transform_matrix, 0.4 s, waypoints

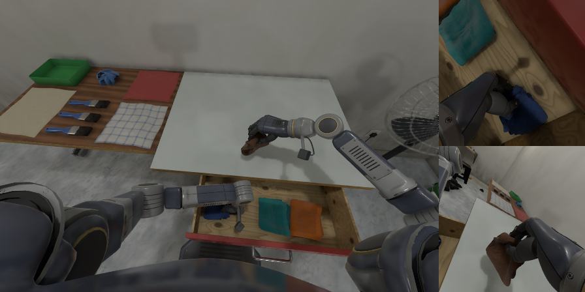R 465 -96 932, 13 35 -93, 32 87 37, 3, tips 19 40 123, 22 59 126, 4 58 126, -12 53 122, -27 54 109. L 262 -5 653, 0 67 -74, 0 74 67, 5, tips 20 -39 123, 22 -60 126, 4 -58 125, -13 -53 121, -27 -54 109. Base. Head 5 57. Camera 103 5 1432, 54 5 -84, 9 -100 0
right matrix: -0.939 0.320 0.126 0.465 0.344 0.872 0.349 -0.096 0.002 0.371 -0.929 0.932; gripper: 0.003; thumb: 0.019 0.040 0.123; index: 0.022 0.059 0.126; middle: 0.004 0.058 0.126; ring: -0.012 0.053 0.122; little: -0.027 0.054 0.109
left matrix: -1.000 0.001 -0.001 0.262 0.000 0.742 0.670 -0.005 0.001 0.670 -0.742 0.653; gripper: 0.005; thumb: 0.020 -0.039 0.123; index: 0.022 -0.060 0.126; middle: 0.004 -0.058 0.125; ring: -0.013 -0.053 0.121; little: -0.027 -0.054 0.109
base: 0.000 0.000 0.000
head: 0.086 0.994

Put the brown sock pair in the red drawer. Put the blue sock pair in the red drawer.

right matrix: -0.939 0.319 0.126 0.465 0.343 0.872 0.349 -0.096 0.001 0.371 -0.929 0.932; gripper: 0.000; thumb: 0.018 0.061 0.114; index: 0.020 0.045 0.120; middle: 0.005 0.051 0.122; ring: -0.013 0.053 0.122
left matrix: -1.000 -0.001 0.001 0.262 0.000 0.776 0.630 -0.012 -0.001 0.630 -0.776 0.652; gripper: 0.009; thumb: 0.015 -0.033 0.123; index: 0.021 -0.061 0.125; middle: 0.004 -0.062 0.125; ring: -0.013 -0.062 0.122; little: -0.027 -0.063 0.109
